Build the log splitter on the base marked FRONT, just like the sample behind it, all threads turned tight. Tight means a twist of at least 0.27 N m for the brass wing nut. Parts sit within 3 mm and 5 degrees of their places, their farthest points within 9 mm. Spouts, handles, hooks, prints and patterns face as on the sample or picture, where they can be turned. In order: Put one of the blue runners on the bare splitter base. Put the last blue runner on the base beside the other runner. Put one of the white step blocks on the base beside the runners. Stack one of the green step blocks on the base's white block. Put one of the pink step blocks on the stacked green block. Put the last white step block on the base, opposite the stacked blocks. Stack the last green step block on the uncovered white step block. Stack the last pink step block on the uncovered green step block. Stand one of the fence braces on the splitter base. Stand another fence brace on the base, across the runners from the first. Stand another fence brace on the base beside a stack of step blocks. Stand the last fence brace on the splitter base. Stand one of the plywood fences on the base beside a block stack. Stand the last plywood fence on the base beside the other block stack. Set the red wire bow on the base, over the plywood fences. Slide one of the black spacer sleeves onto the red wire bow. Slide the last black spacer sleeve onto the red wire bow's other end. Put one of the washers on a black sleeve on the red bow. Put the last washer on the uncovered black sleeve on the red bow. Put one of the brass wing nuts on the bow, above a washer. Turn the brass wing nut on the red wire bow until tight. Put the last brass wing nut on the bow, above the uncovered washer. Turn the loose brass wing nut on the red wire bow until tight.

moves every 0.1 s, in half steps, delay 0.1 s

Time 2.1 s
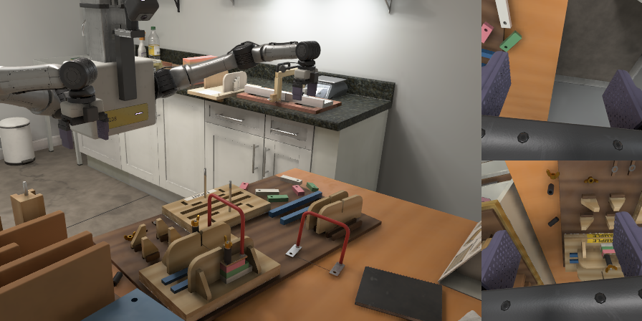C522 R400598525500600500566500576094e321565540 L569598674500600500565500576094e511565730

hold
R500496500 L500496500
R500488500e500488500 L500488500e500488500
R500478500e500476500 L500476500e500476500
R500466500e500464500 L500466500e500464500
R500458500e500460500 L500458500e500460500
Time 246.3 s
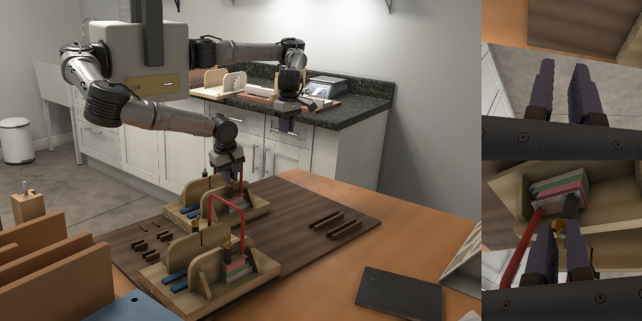C522 R497638558514597520409521464012e417569519 L546617622500600500424500434018e557556702

R500480500488416483500e501484499
R500492500485394478500e503490500
R500500500484388477500
R500502500484386477500
R500500500484386477500
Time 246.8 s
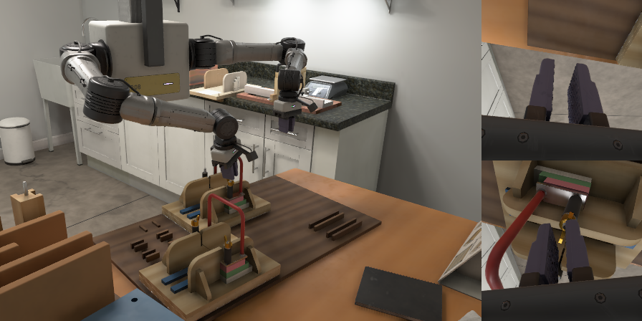C522 R497635558514597520470523407012e417568519 L546617622500600500424500434018e557556702

R500500500484386477500
R500500500482386478500
R500500500482386478500
R501498501484386477500
R500500500484386477500e499494499
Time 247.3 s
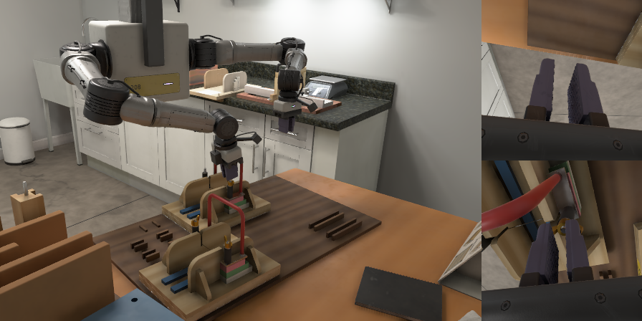C522 R497635558514597520569505428012e417568519 L546617622500600500424500434018e557556702

R500500500484384477500
R500500500484384477500
R500500500485386478500
R500502500484394479500
R500514500490428485500
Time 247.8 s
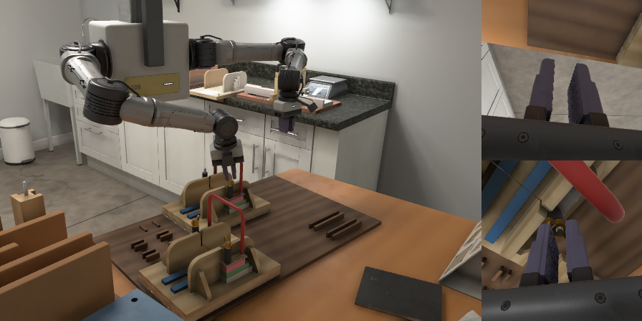C522 R497635558514597520595481525012e417568519 L546617622500600500424500434018e557556702

R500524500496464493500
R500520500499488499500
hold
hold
hold
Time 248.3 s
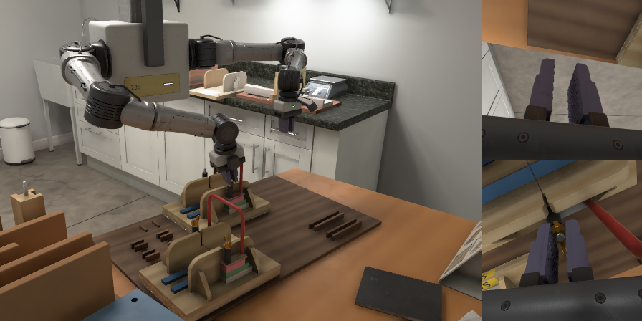C522 R497638558514597520585478549012e418571520 L546617622500600500424500434018e557556702

R499500499506546508500
R500500500513590518500e499496499
R500500500515610522500
R500500500515610522500
R500500500516612523500
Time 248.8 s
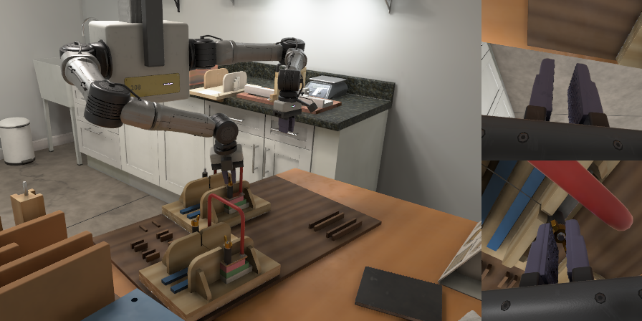C522 R497638558514597519597491478012e418570520 L546617622500600500424500434018e557556702

R500500500518612522500
R500500500516612521500
R500500500515610522500e500496500
R500500500516610523500
R500500500516612523500
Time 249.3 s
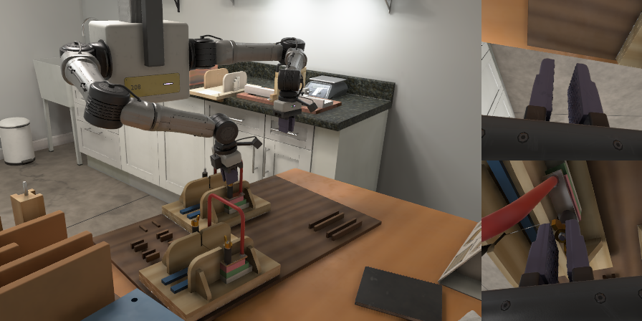C522 R497638558514597520531515406012e418570520 L546617622500600500424500434018e557556702

R499502501515612522500
R499500501515612522500
R499500501518610522500e499498499
R500500500518610522500
R500500500515612522500
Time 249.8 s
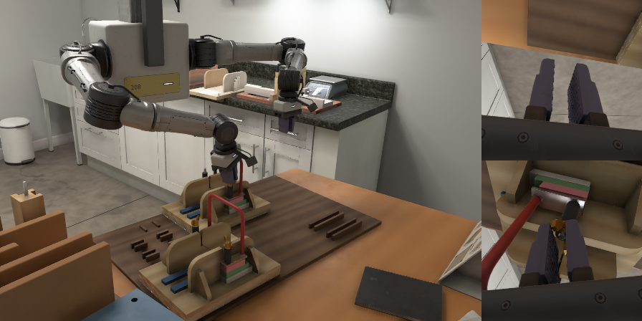C522 R497638558514597520434524429012e417571520 L546617622500600500424500434018e557556702

R500498500513600521500
R500486500506536508500
R500476500496464493500
R500480500487416482500
R500494500485394478500
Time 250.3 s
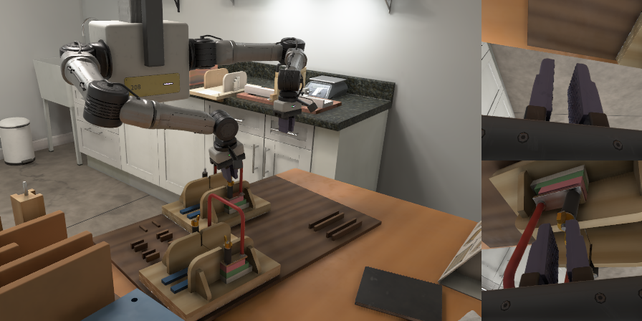C522 R497635558514597520426523437012e417569519 L546617622500600500424500434018e557556702

R501502501485388478500e504494501
R500502500484386477500
R500498500484386477500
R500500500484386477500
R500500500484386477500
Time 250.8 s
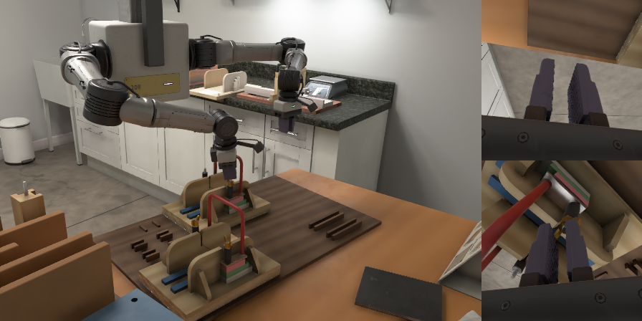C522 R497635558514597520523517404012e417569519 L546617622500600500424500434018e557556702

R500500500484386477500
R500500500482386478500
R500500500482386478500
R500500500484386477500
R500500500484384477500e499494499
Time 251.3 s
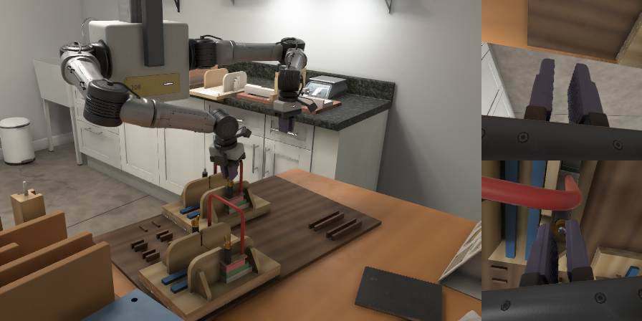C522 R497635558514597520596492472012e417569519 L546617622500600500424500434018e557556702

R500500500484384477500
R501502501484392479500
R500514500490428485500
R500524500497472494500
R499520499504534507500
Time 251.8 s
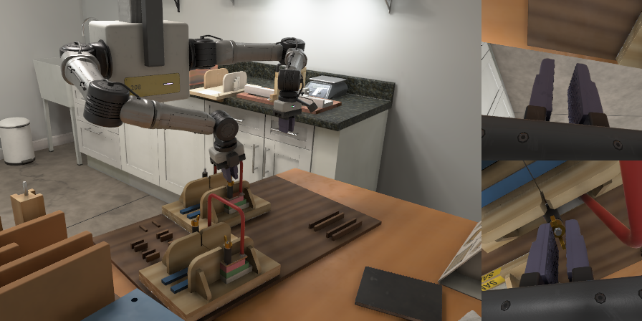C522 R497638558514597520586478546012e417571519 L546617622500600500424500434018e557556702

R500506500512584517500
R500500500515608522500
R500500500516612523500e500498500
R500500500516610523500
R500500500516610521500
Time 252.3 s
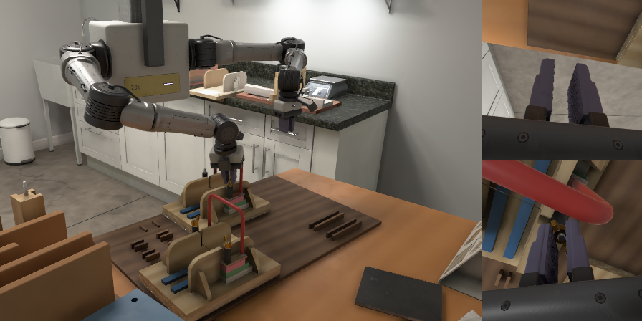C522 R497638558513597520591496458012e418571520 L546617622500600500424500434018e557556702

R500502500515612522500
R500502500516612523500
R499502501518612522500e500500500
R497502500516608521500
R497502500512584517500
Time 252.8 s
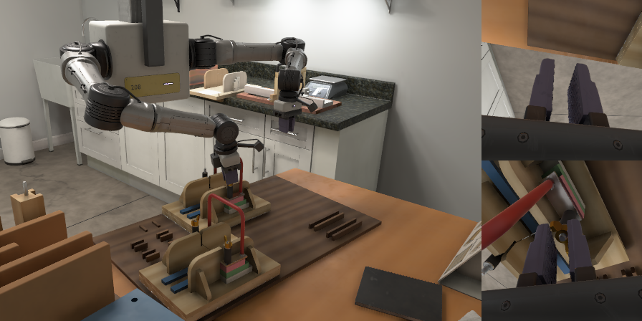C522 R497638558514597520514518403016e417572520 L546617622500600500424500434018e557556702

R497502500509558514500
R499500501500498500500
hold
R500500500
hold
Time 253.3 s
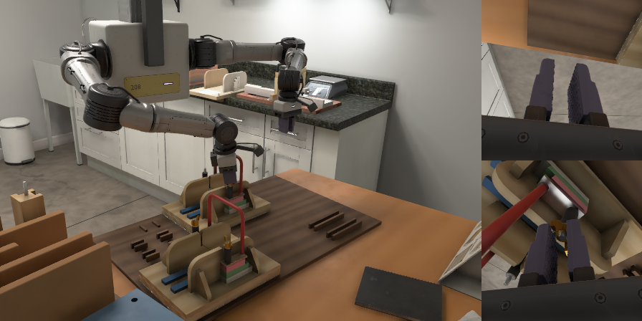C522 R497638558514597520504520402014e417572520 L546617622500600500424500434018e557556702

hold
R500500500502512504500
R497500500503520506500
R497500500503516506500
hold
R499500501501508501500
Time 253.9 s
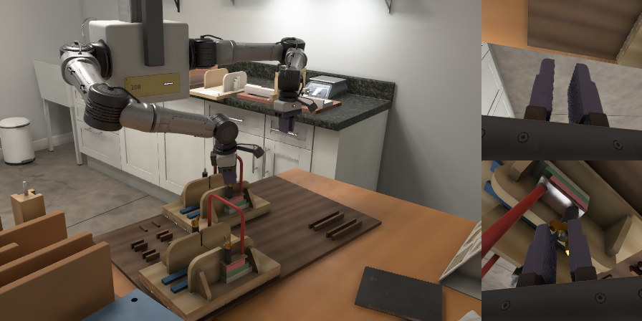C522 R497638558514597520497521402015e417572520 L546617622500600500424500434018e557556702

hold
hold
R499500501501506501510
R497500500501506501507
hold
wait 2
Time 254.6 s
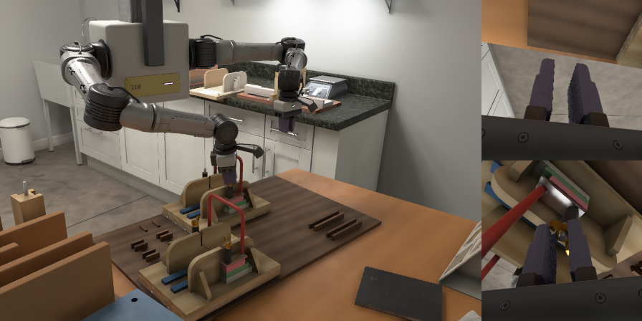C522 R497638558514597520496520402020e417572519 L546617622500600500424500434018e557556702

R500500500
hold
hold
hold
R500482500
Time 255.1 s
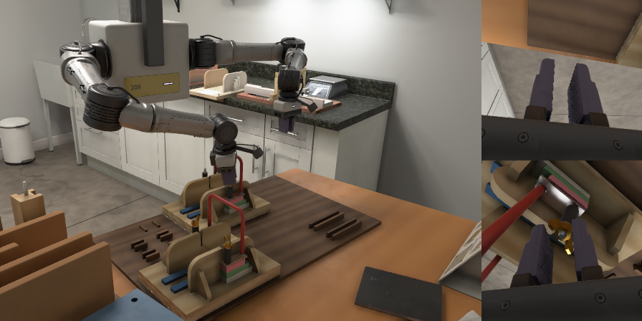C522 R497638558514597520494521402023e417572519 L546617622500600500424500434018e557556702

R496462499500496500500
R473448488499480501500
R445450476497462503531
R420478466494446503500
R407510459493436502500
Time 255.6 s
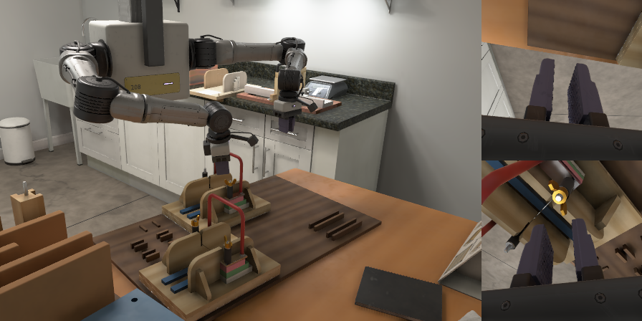C522 R487628553508598520518519403023e409565515 L546617622500600500424500434018e557556702

R402532458493434502500
R404538459493436502500
R407540459493436502500e431500483
R407540459494436500500e432498485
R408540458494434500500
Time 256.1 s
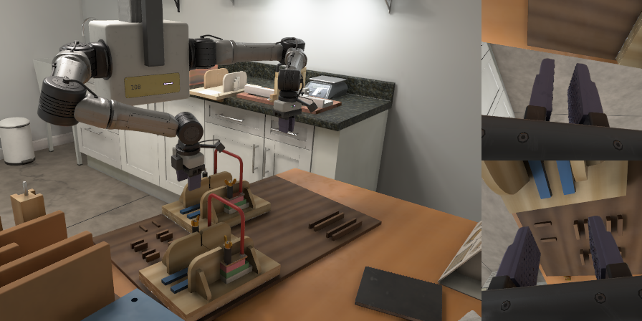C522 R461638542497599515570513430054e389566509 L546617622500600500424500434018e557556702

R408542458493434499500
R408540458494436497500
R407540459496436496500
R408540458496436496500e422498501
R409540459496436496500e422494504
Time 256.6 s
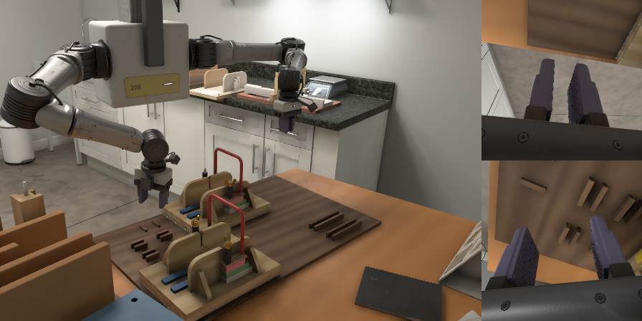C522 R436649531493600507598508481054e368567508 L546617622500600500424500434018e557556702

R411538458494436495500e421496508
R408540458497436494500e417500513
R409540459497436494500e420496515
R411540461497436494500e424500520
R415540462498438493500e416516528
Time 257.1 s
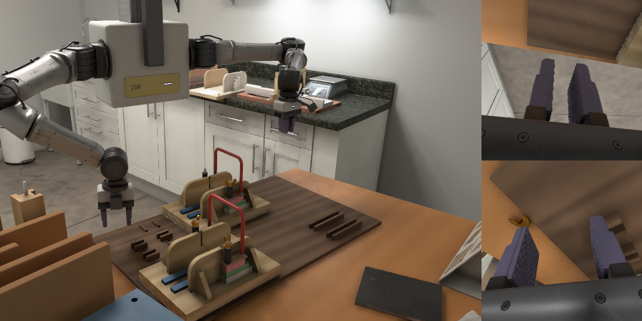C522 R412659520497600500592503539054e347566512 L546617622500600500424500434018e557556702

R422542466500444494500
R445540476500462497500
R473532485499478499500
R490518493
R496506499500498500500
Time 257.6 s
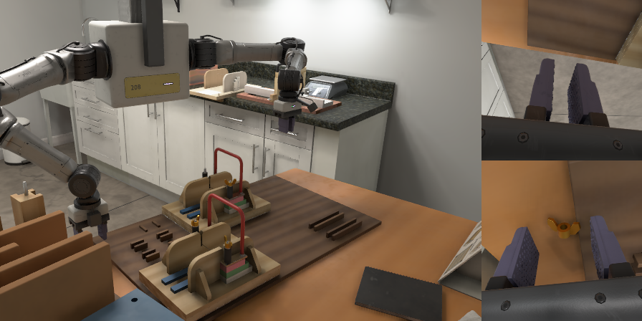C522 R400668514500600500576500565054e337570516 L546617622500600500424500434018e557556702

hold
hold
R501514499
R501526499
R499524499
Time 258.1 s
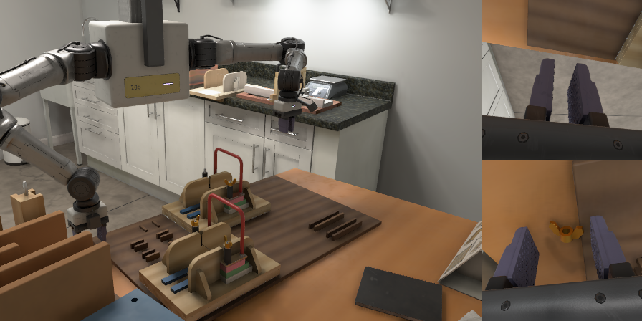C522 R399671514500600500576500565054e338571515 L546617622500600500424500434018e557556702

R496516496
R490510490
R488504489e489506506
R487500488e483508509
R485500486e485504508
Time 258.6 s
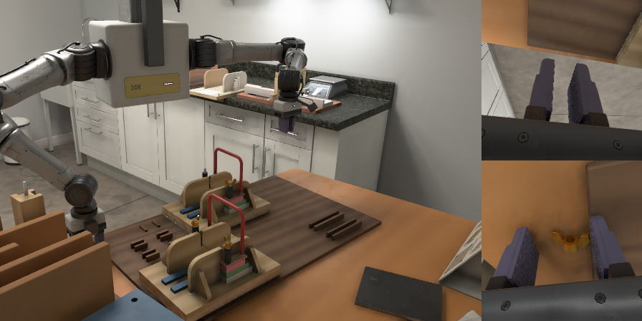C522 R397674512500600500576500565054e336573516 L546617622500600500424500434018e557556702

R487502485e489504506
R488504486e494502503
R488506489
R490506490
R496504493
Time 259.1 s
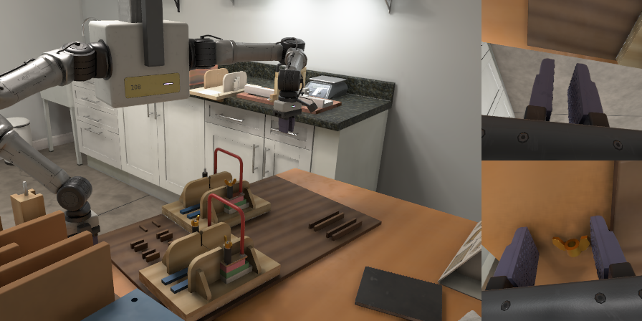C522 R394675509500600500576500565054e334573517 L546617622500600500424500434018e557556702

hold
R500500500
hold
R500500500500498500500
R502502504500484500500
R502504507500472500500
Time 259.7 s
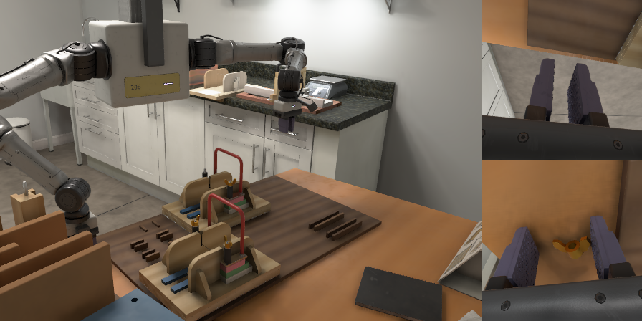C522 R394675509500600500573500568054e335573517 L546617622500600500424500434018e557556702

R502506507500470500500
R503508506500474500500
R502508504
R500504503500496500500
hold
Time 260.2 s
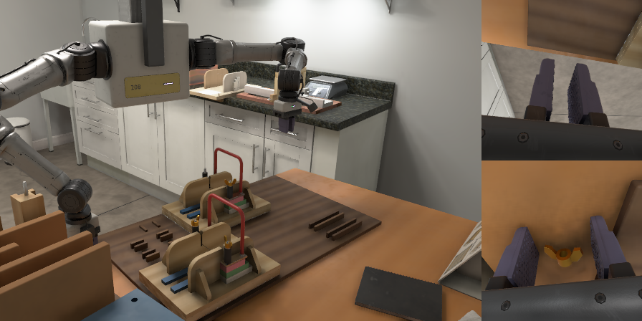C522 R394677510500600500560500580054e336574517 L546617622500600500424500434018e557556702

R499500499500500500479
hold
hold
R500500500
hold
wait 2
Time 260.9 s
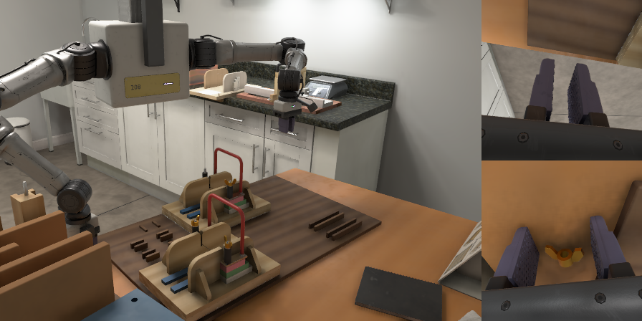C522 R394677510500600500560500580045e336574517 L546617622500600500424500434018e557556702

hold
hold
hold
R502482504501502501500
R509460511504506504500
R526444527510520512500
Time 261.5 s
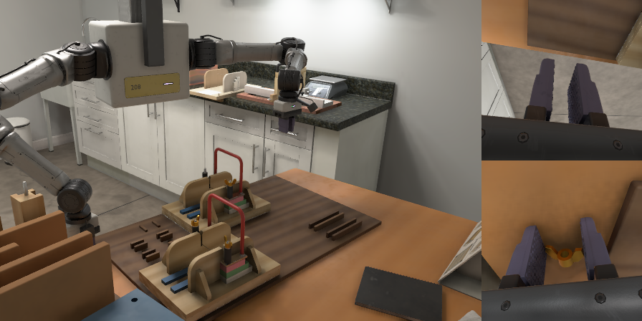C522 R394674511499600501561500579037e335572517 L546617622500600500424500434018e557556702

R545438545519536521500
R560444559526544525500
R565452566532548524500e567496475
R566456570533550523500e567496478
R568458571535552519500
